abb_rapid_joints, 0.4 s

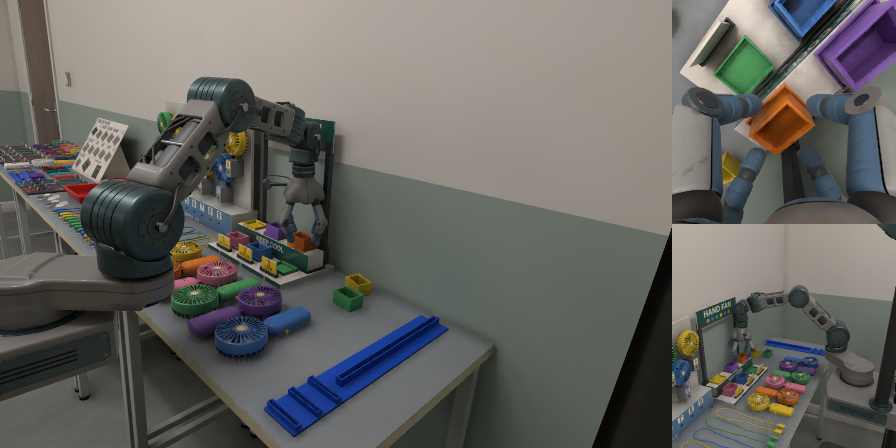R joints 37 -56 40 71 2 65 14, 665 51 107, 8 1 -100, 100 5 8, 64, tips 0 -43 158, 44 0 157, 0 39 157, -44 0 157. Torso joints 547. Base. Camera -7 -760 464, 67 68 -30, 73 -68 7
MoveAbsJ [37.4,-56.0,40.2,70.6,1.9,64.8,13.7], vmax, fine, tool0;
g_MoveTo 63.7;
Set_thumb [0.0,-43.4,157.6];
Set_index [43.6,0.0,157.0];
Set_middle [0.0,39.3,157.4];
Set_ring [-43.6,0.0,156.9];
Set_torso [546.5];
Set_base [0.0,0.0,0.0];

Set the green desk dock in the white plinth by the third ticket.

MoveAbsJ [36.0,-54.2,39.0,68.5,2.0,68.1,13.3], vmax, fine, tool0;
g_MoveTo 75.3;
Set_thumb [0.0,-43.3,157.7];
Set_index [43.2,0.0,157.0];
Set_middle [0.0,51.2,157.3];
Set_ring [-43.4,0.0,156.9];
Set_base [0.1,0.0,0.0];
